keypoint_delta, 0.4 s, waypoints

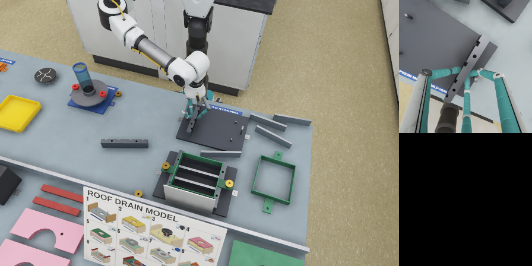R 18 959 742, 0 100 -2, -96 0 28, 12, tips 0 -19 199, 4 8 196, -4 8 196. Base. Camera 1861, 4 83 56, 100 -5 0

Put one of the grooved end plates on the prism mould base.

R499501501516500494487501503t500531488i477479485m522478485 B500500500
